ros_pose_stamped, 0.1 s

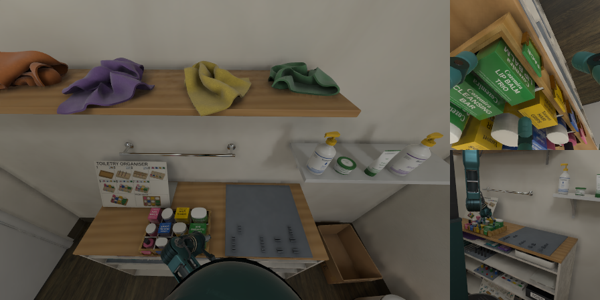R 294 184 90, 12 16 -98, -60 80 6, 106, tips 0 -64 153, 55 32 153, -49 28 152. Base. Head 8 44. Camera 112 12 924, 71 10 -69, 14 -99 0
pose: {position: {x: 0.2944, y: 0.1837, z: 0.0897}, orientation: {x: -0.314, y: 0.944, z: 0.058, w: 0.084}}
gripper: {position: 0.1064}
thumb: {thumb_x: 0.0000, thumb_y: -0.0641, thumb_z: 0.1526}
index: {index_x: 0.0550, index_y: 0.0317, index_z: 0.1527}
middle: {middle_x: -0.0493, middle_y: 0.0285, middle_z: 0.1522}
base: {forward: 0.0000, left: 0.0000, turn_left: 0.000}
head: {pan: 0.139, tilt: 0.767}

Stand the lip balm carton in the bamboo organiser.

pose: {position: {x: 0.2943, y: 0.1835, z: 0.0935}, orientation: {x: -0.314, y: 0.944, z: 0.058, w: 0.083}}
gripper: {position: 0.1063}
thumb: {thumb_x: 0.0000, thumb_y: -0.0639, thumb_z: 0.1526}
index: {index_x: 0.0549, index_y: 0.0313, index_z: 0.1527}
middle: {middle_x: -0.0494, middle_y: 0.0290, middle_z: 0.1522}
